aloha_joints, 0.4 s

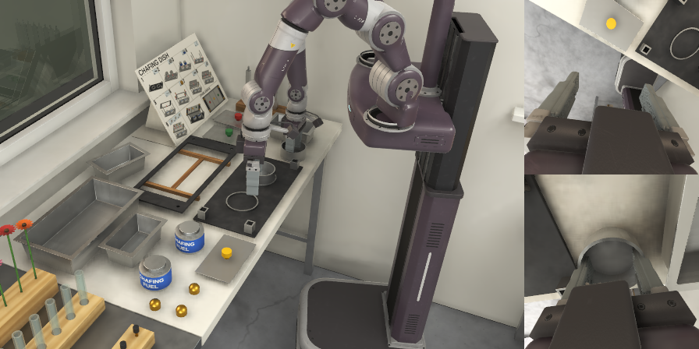R joints 8 41 70 77 -1 -7 11, 298 -223 810, -1 0 -100, -32 -95 0, 60. L joints 23 25 22 107 0 26 -23, 390 331 1046, 0 0 -100, 0 -100 0, 94. Torso joints 850. Base. Camera 302 1535 1861, 5 -83 -55, -100 -8 4
[0.407, 0.445, 0.379, 1.868, -0.001, 0.450, -0.406, 1.00, 0.145, 0.707, 1.213, 1.347, -0.018, -0.121, 0.194, 0.64, 0.850, 0.000, 0.000, 0.000]

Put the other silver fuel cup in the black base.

[0.407, 0.444, 0.379, 1.869, -0.001, 0.449, -0.407, 1.00, 0.146, 0.672, 1.215, 1.377, -0.017, -0.117, 0.192, 0.67, 0.850, 0.000, 0.000, 0.000]
